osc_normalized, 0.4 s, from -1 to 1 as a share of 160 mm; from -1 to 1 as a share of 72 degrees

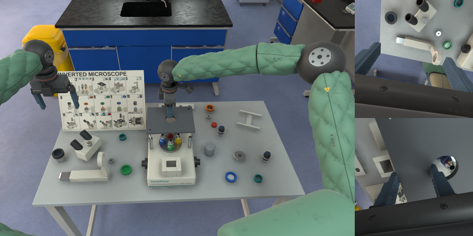R 772 183 201, 1 -1 -100, -100 0 -1, 53. L 669 586 338, 0 0 -100, 0 -100 0, 110. Camera -24 206 950, 71 -5 -71, -6 -100 2

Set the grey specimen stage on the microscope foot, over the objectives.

[-0.002, 0.003, -0.014, 0.001, 0.007, -0.001, 0.24, 0.001, -0.002, 0.001, 0.000, 0.000, 0.000, -1.00]
